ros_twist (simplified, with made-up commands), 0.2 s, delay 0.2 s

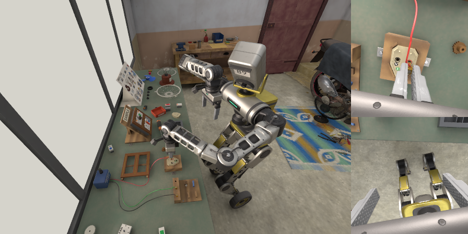R 279 23 300, 0 0 -100, 0 -100 0, 110. L 519 55 82, 3 0 -100, -27 -96 -1, 8. Base. Camera 652 597 808, -23 -74 -63, -94 34 -5

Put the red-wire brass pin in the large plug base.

right_twist: {linear: {x: 0.000, y: 0.000, z: 0.000}, angular: {x: 0.00, y: 0.00, z: 0.00}}
right_gripper: {position: 0.110}
left_twist: {linear: {x: 0.000, y: 0.000, z: -0.027}, angular: {x: 0.00, y: 0.00, z: 0.00}}
left_gripper: {position: 0.000}
cmd_vel: {linear: {x: 0.000, y: 0.000}, angular: {z: 0.00}}
